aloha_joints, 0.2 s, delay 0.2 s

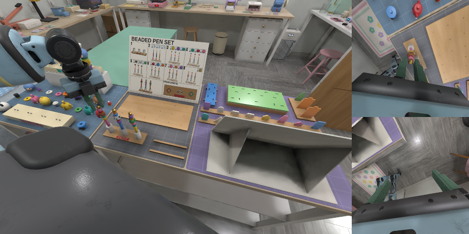R joints 25 116 20 103 119 -100 20, 389 -467 352, 0 0 -100, 0 -100 0, 110. L joints 78 94 -48 119 94 -93 93, 363 477 161, -1 0 -100, 92 -39 -1, 19. Torso joints 400. Base. Head 30 48. Camera 184 39 513, 58 33 -74, 50 -87 0
[1.366, 1.637, -0.832, 2.076, 1.645, -1.615, 1.622, 0.17, 0.435, 2.017, 0.351, 1.794, 2.082, -1.742, 0.357, 1.00, 0.400, 0.000, 0.000, 0.000, 0.521, 0.839]

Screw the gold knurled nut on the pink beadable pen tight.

[1.339, 1.639, -0.806, 2.076, 1.647, -1.611, 2.279, 0.15, 0.434, 2.017, 0.351, 1.794, 2.082, -1.741, 0.357, 1.00, 0.400, 0.000, 0.000, 0.000, 0.519, 0.839]
